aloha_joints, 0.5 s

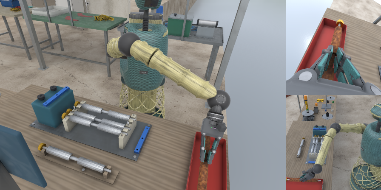R joints 117 -13 55 60 -90 -68 -88, 950 250 103, 64 -22 -73, -33 -95 0, 14. Torso joints 453. Base. Camera 1387 -12 703, -81 1 -58, -1 100 4
[2.049, -0.223, 0.960, 1.047, -1.566, -1.189, -1.540, 0.13, 0.453, 0.000, 0.000, 0.000]

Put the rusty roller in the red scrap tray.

[1.997, -0.240, 0.925, 1.058, -1.603, -1.161, -1.475, 0.00, 0.452, 0.000, 0.000, 0.000]
